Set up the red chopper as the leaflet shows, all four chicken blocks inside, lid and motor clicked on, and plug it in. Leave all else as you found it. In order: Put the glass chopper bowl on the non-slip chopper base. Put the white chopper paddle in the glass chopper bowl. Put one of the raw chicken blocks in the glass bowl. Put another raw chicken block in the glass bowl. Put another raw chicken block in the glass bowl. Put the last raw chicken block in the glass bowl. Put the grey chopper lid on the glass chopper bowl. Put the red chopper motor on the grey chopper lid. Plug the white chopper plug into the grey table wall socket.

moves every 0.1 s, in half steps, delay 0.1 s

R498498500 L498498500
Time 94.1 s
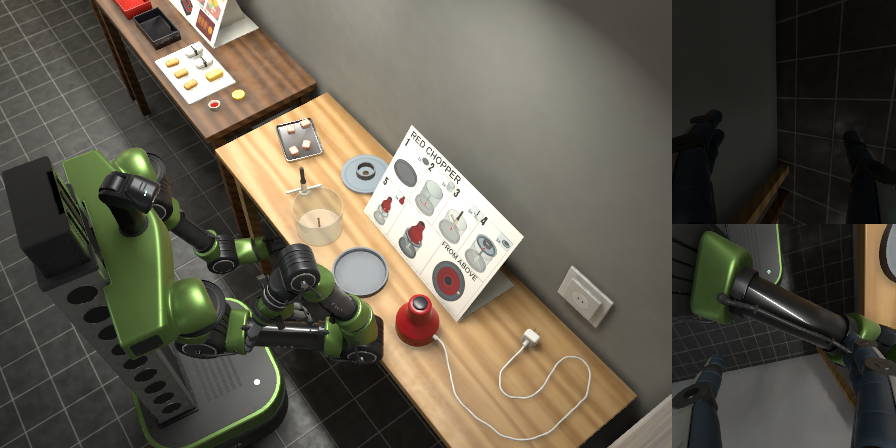C555 R458811393500600500589500546126t500425646i512574647m488574647e504835400 L486969531547588511423547456126t500575645i512426647m488426647e391914510

E510507
E535525
E569550
L500500500 E600572
E617585
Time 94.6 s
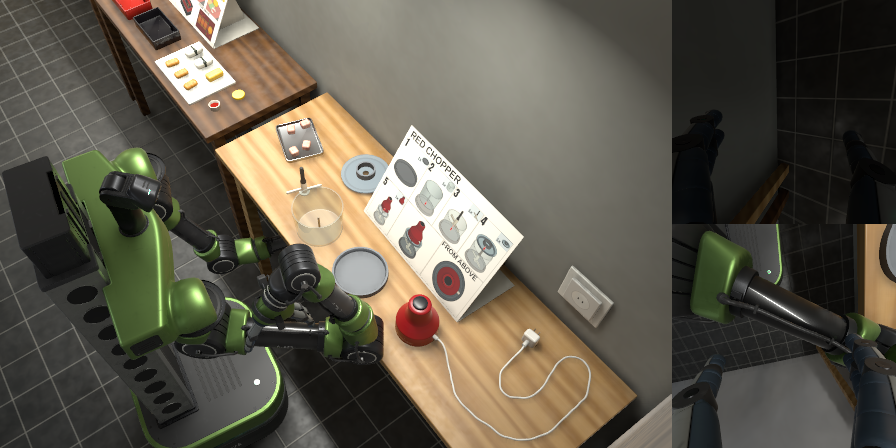C555 R458811393500600500589500546126t500425646i512574647m488574647e504835400 L486969531547588511423547456126t500575645i512426647m488426647e391914510

E616584
E595569
E561544
hold
hold
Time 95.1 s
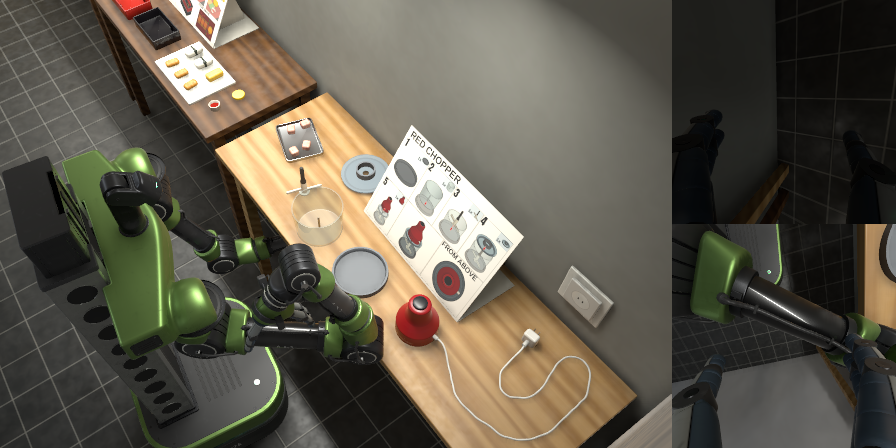C555 R458811393500600500589500546126t500425646i512574647m488574647e504835400 L487969531547588511423547456126t500575645i512426647m488426647e391914510

hold
hold
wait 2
R491496491497496501500 L480500490498490499500
R489492478491490504500 L460502477496480498500
R481484459483482507500 L426502459493464496500
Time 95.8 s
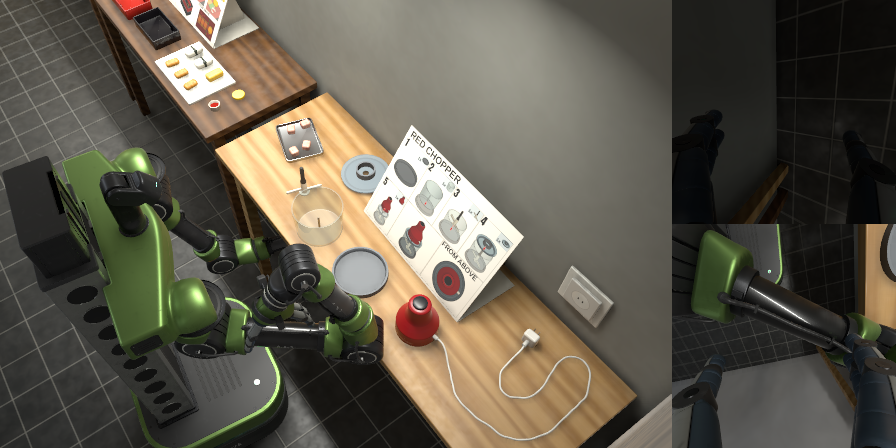C555 R457811392499600499588501548126t500425646i512574647m488574647e504835400 L485969530546588512425546453126t500575645i512426647m488426647e388915509

R479478442477474510500 L401498444489450494500
R481472429471470512500 L380490435487440495500
R484468422467468512500 L370482430484436496500
R494464420465466511500 L367474431483434498500
R501462420463466510500 L365468430481434501500
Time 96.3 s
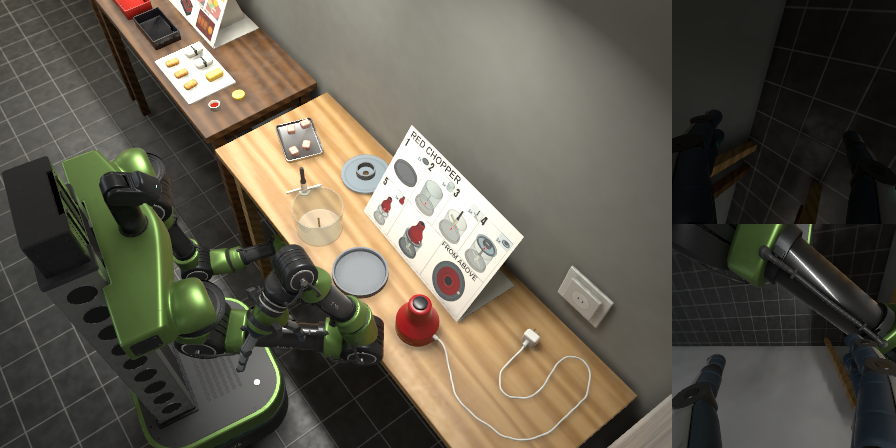C555 R454806379494598480577517562126t500425646i512574647m488574647e504833399 L463967519542588522449543426126t500575645i512426647m488426647e364919502

R509458421462464507500 L364466432482432504500
R517458423461464505500 L365468434481432506500
R529456427462464500500 L365472434481432510500
R540456433462462499500 L367474435480434512500
R551458441463460497500 L367478435481434515500
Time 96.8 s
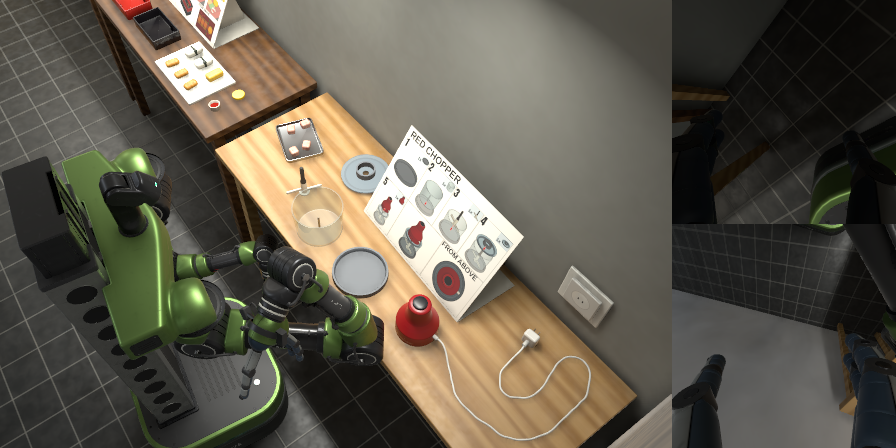C555 R458798363498590456560536572126t500425646i512574647m488574647e504833398 L437961506527592528487532406126t500575645i512426647m488426647e339918500

R561460448467458494500 L367482435482434518500
R573464459471456491500 L368486433484436519500
R579470469476456490500 L375488433484440521500
R573480481482462491500 L394490440487448520500
R561488491489470492500 L419492451489460517500
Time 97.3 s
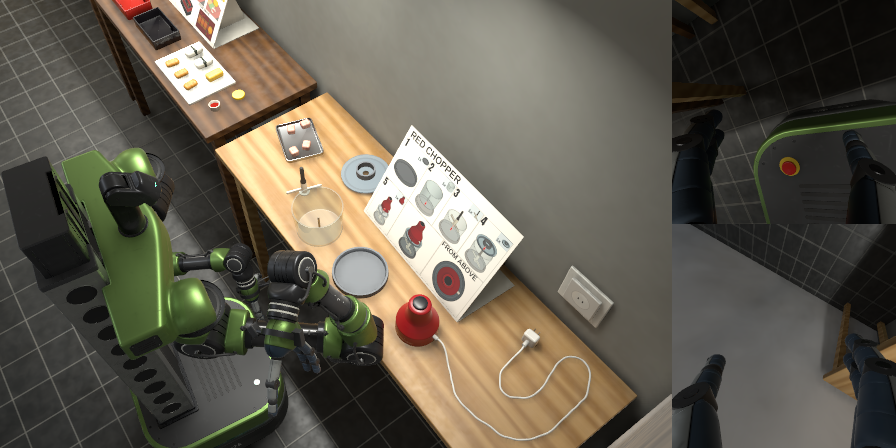C555 R473791355516580442541548578126t500425646i512574647m488574647e504834399 L412958493504597524523523405126t500575645i512426647m488426647e321911506

R538494497494480495500 L449494469
L473498483497488505500
hold
R500498500499498497500 L496500498499498502500
hold
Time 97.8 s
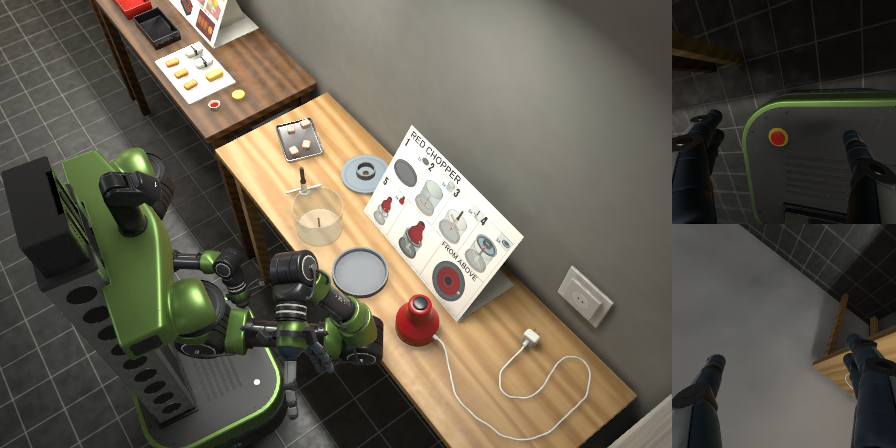C555 R478790354523578442535549580126t500425646i512574647m488574647e504835399 L405958489497598522532522408126t500575645i512426647m488426647e317910510

hold
hold
R497496501 L498496499
R497490501e499492502 L498490499e499490502
R497482501e499482502 L498480499e499482502
R497472501e500474500 L499472502e498470499
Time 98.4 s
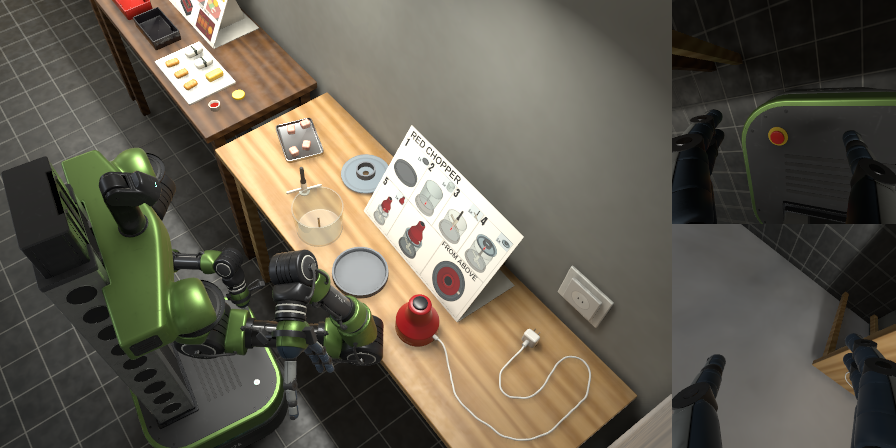C555 R478790354524578442535549580126t500425646i512574647m488574647e504834399 L405957489497598521532521408126t500575645i512426647m488426647e318909510

R497464501e500466500 L499464502e498462499
R497454501e500456500 L499456502e500454500
R497446501e500448500 L498448499e500448500
R497438501e500440500 L498440499e500444500
R497430501e500432500 L498432499e502442501
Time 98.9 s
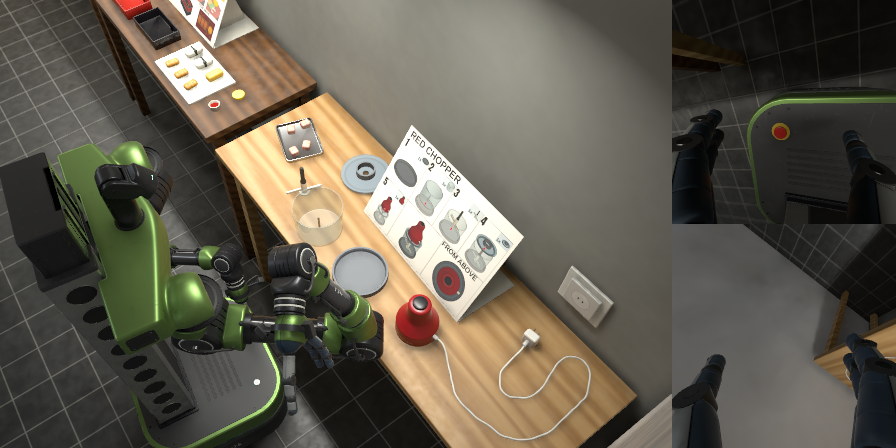C555 R478782354524578442535549580126t500425646i512574647m488574647e504825399 L405949489497598521532521408126t500575645i512426647m488426647e318900510

R497428501e500430500 L500428500e502442501
R497432501e500432500 L500430500e503442499
R497436501e500438500 L499436502e500442500
R498440499e500442500 L499442502e500442500
R498440499e500442500 L499442502e500442500
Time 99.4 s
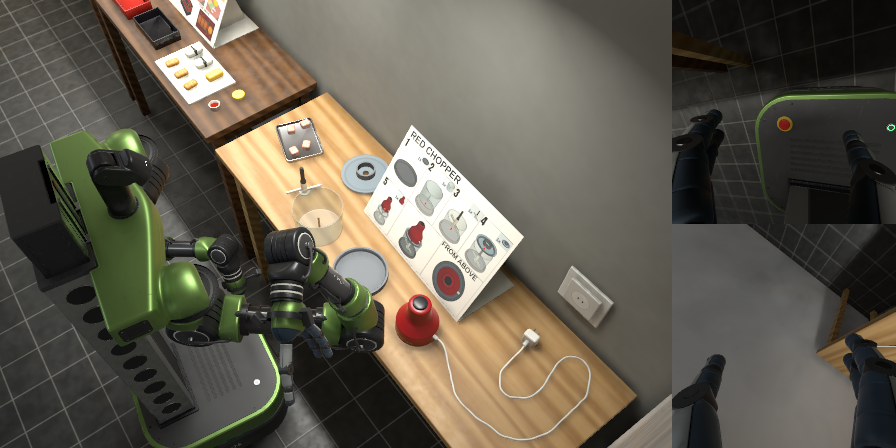C555 R478769354524578442535549580126t500425646i512574647m488574647e504812399 L405936489497598521532521408126t500575645i512426647m488426647e318889509

R496440500e500442500 L498442499e500442500
R496442500e500444500 L498442499e499442502
R497442501e500442500 L498442499e499442502
R497442501e500444500 L500442500e500442500
R497440501e500442500 L500440500e500442500
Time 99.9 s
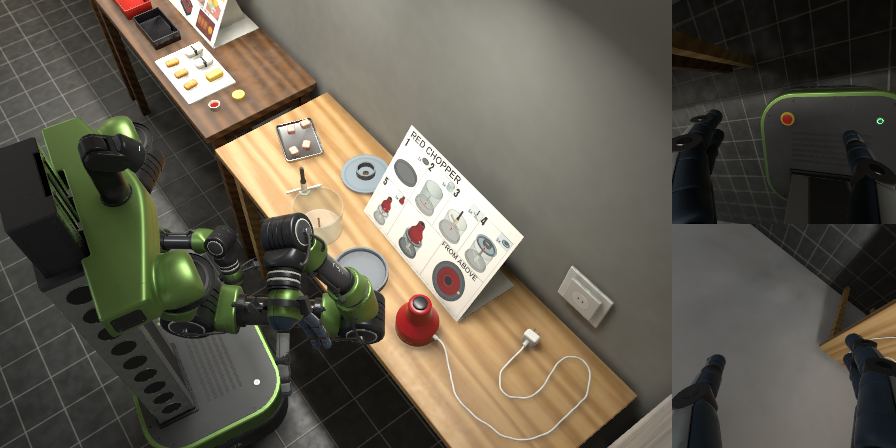C555 R478758354524578442535549580126t500425646i512574647m488574647e504801399 L405925489497598521532521408126t500575645i512426647m488426647e318878510

R497440501e500442500 L500442500e500440500
R497438501e500440500 L497440501e500440500
R497440501e500442500 L497440501e500440500
R497440501e500442500 L497442501e500440500
R497438501e500440500 L498440499e500440500
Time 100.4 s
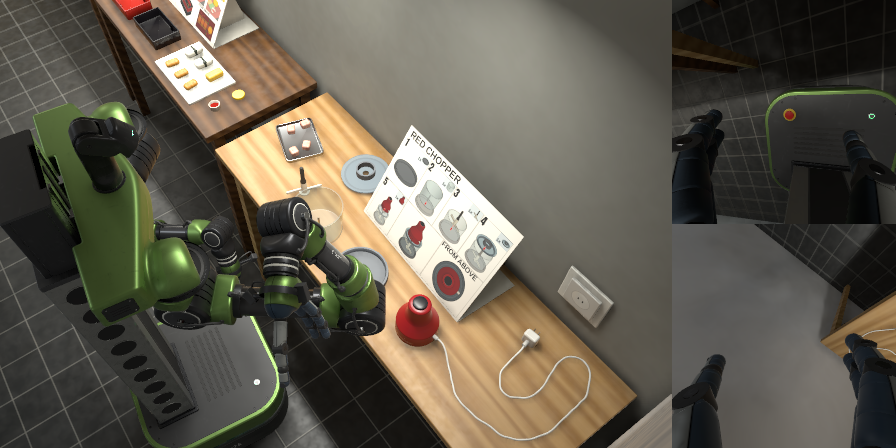C555 R478746354524578442535549580126t500425646i512574647m488574647e504789399 L405913489497598521532521408126t500575645i512426647m488426647e318866510

R497440501e500440500 L500440500e500440500
R496436500e500438500 L500438500e500440500
R496438500e500440500 L500438500e500440500
R496436498e500438500 L497438501e500440500
R498440499e500442500 L497440501e500440500
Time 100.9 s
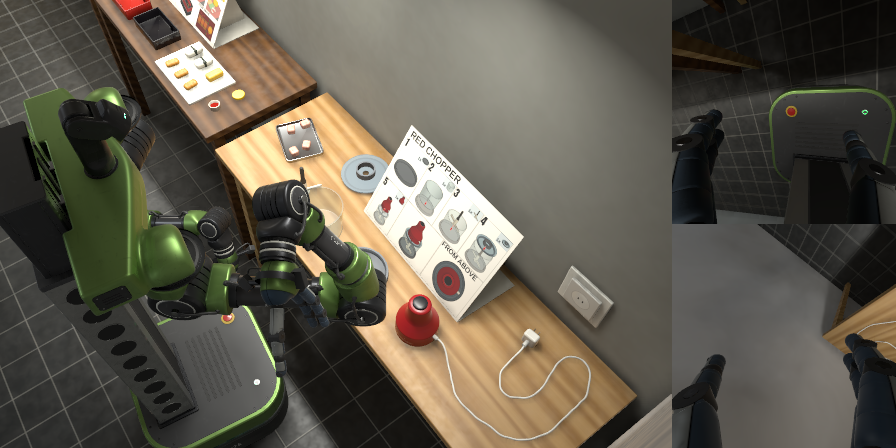C555 R478734354524578442535549580126t500425646i512574647m488574647e504777399 L406902489497598521532521408126t500575645i512426647m488426647e318854509

R497438501e500440500 L497438501e500440500
R497442501e500442500 L498440499e500440500
R497440501e500440500 L498440499e500440500
R497440501e500440500 L500440500e500440500
R497438501e500440500 L500440500e500440500
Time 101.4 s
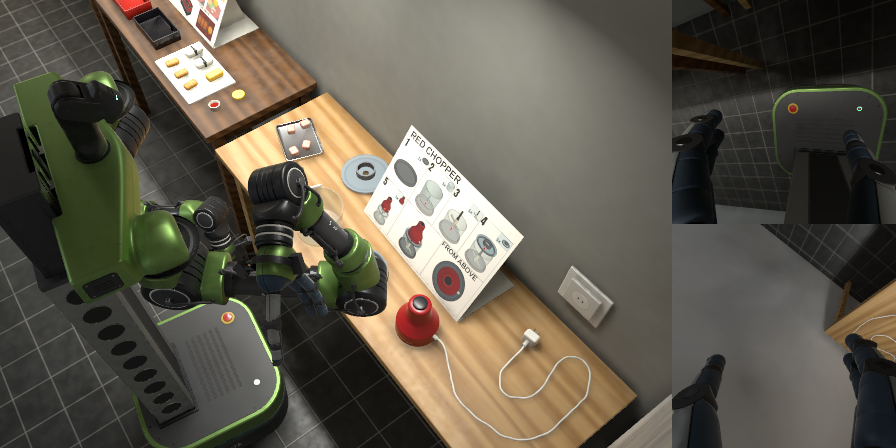C555 R478723354524578442535549580126t500425646i512574647m488574647e504766399 L405890489497598521532521408126t500575645i512426647m488426647e318843510

R497438501e500440500 L499440502e500440500
R496438500e500438500 L497438501e500440500
R496440500e500442500 L497440501e500440500
R496440500e500440500 L498440499e500440500
R497438501e500440500 L498440499e500440500
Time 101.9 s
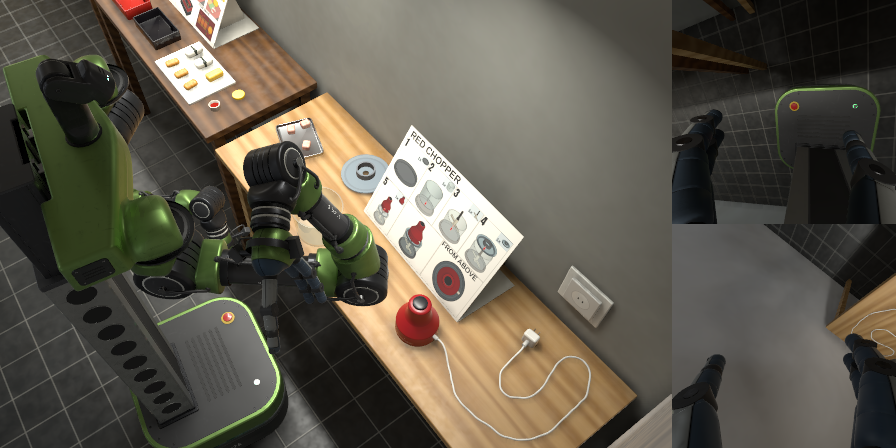C555 R478711354524578442535549580126t500425646i512574647m488574647e504754399 L405879489497598521532521408126t500575645i512426647m488426647e318831510

R497436501e500438500 L498438499e500440500
R497438501e500440500 L497440501e500440500
R497440501e500442500 L497440501e500440500
R496442500e500444500 L497442501e500440500
R496446500e500448500 L500446500e500440500
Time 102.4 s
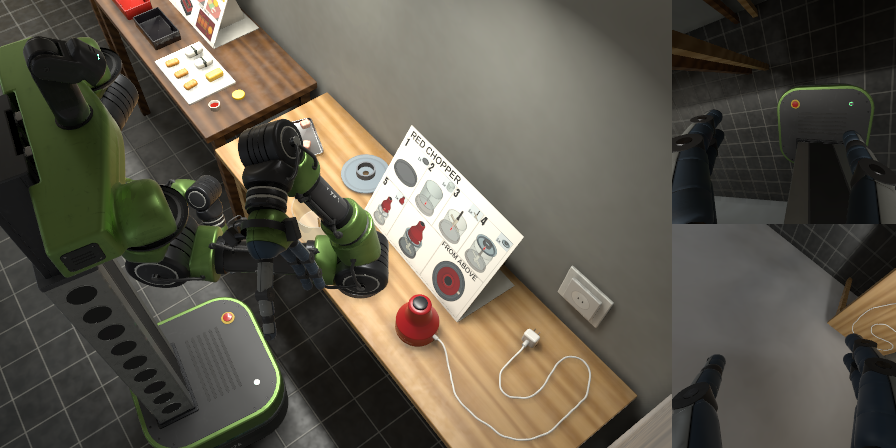C555 R478700354524578442535549580126t500425646i512574647m488574647e504743399 L405867489497598521532521408126t500575645i512426647m488426647e318819510

R496452500e500454500 L500452500e500440500
R497460501e500462500 L498460499e500450500
R497468501e500470500 L497470501e497462501
R497476501 L497478501e498476499
hold
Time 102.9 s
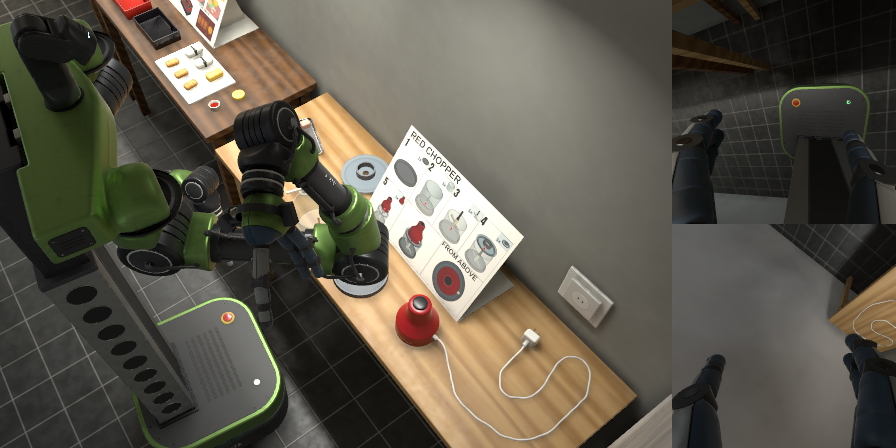C555 R478692354524578442535549580126t500425646i512574647m488574647e504736399 L405859489497598522532521408126t500575645i512426647m488426647e317810510

hold
hold
hold
hold
R497490501e500492500 L498490499e500494500
R497478501e500480500 L498478499e500482500
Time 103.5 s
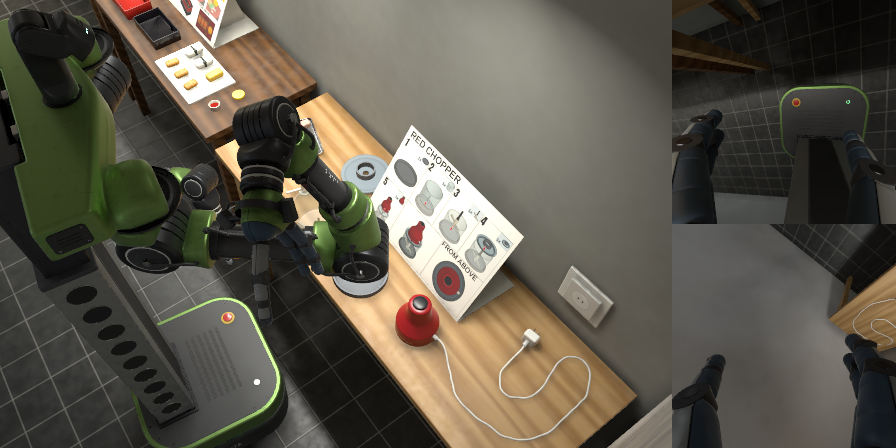C555 R478690354524578442535549580126t500425646i512574647m488574647e504735399 L405858489497598521532521408126t500575645i512426647m488426647e317809510

R496462500e500464500 L498462499e500464500
R496446500e500448500 L497446501e500450500
R496432500e500432500 L497432501e501444498
R496428500e502430501 L497430501e503442499
R497432501e500434500 L497434501e503442499
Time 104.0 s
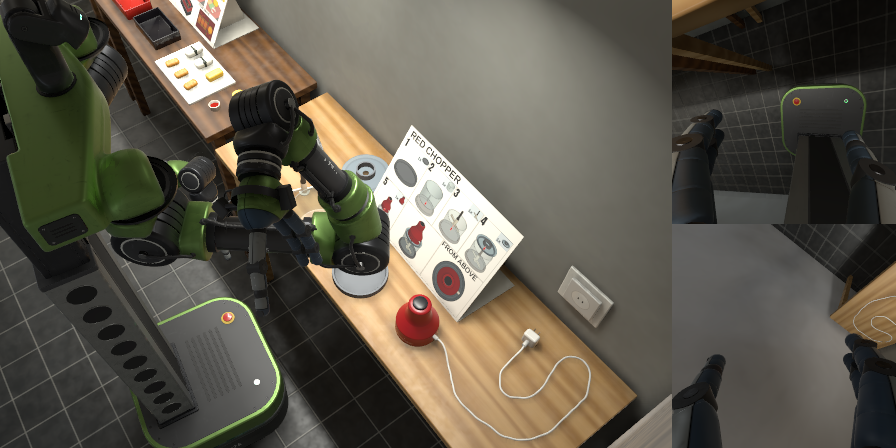C555 R478680354524578442535549580126t500425646i512574647m488574647e504725399 L405848489497598521532521408126t500575645i512426647m488426647e318801510

R497438501e500440500 L498438499e502442501
R497438501e500438500 L500438500e500442500
R497438501e500440500 L498440499e500442500
R496440500e500442500 L497442501e500442500
R496440500e500442500 L497442501e500442500
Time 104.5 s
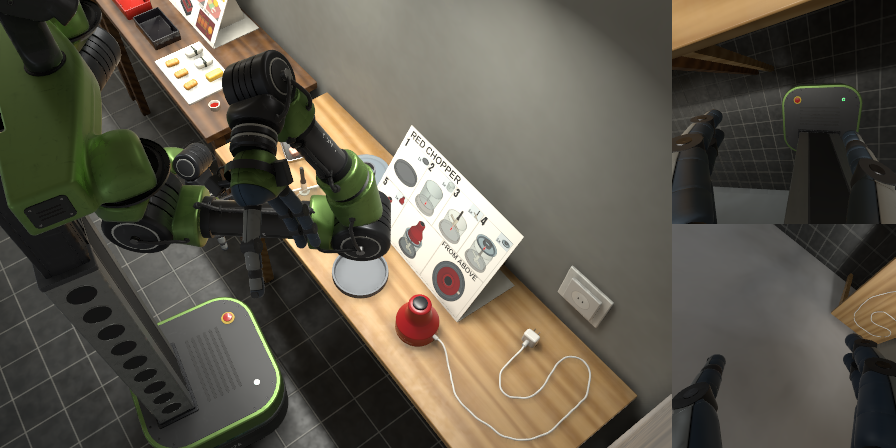C555 R478669354524578442535549580126t500425646i512574647m488574647e504713399 L406836489497598521532521408126t500575645i512426647m488426647e318790510

R496442500e500444500 L497442501e500442500
R496442500e500444500 L497442501e500442500
R497444501e499446502 L498444499e500442500
R497452501e499454502 L498452499e500440500
R497464501 L498466499e500452500
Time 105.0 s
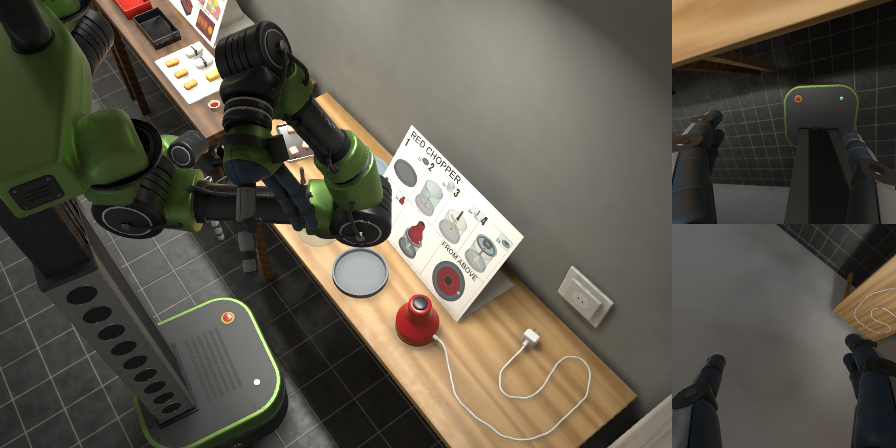C555 R478658354524578442535549580126t500425646i512574647m488574647e504702399 L406825489497598521532521408126t500575645i512426647m488426647e318778510

hold
L497492501
hold
hold
hold
hold
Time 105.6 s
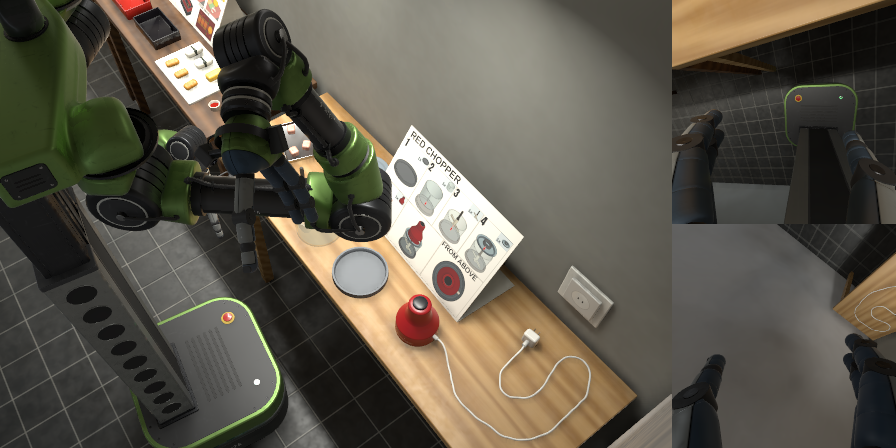C555 R478656354524578442535549580126t500425646i512574647m488574647e504700399 L406823489497598521532521408126t500575645i512426647m488426647e317775510

B503495502
B508485505
B514474508
R509504491 B520463511
B525454514
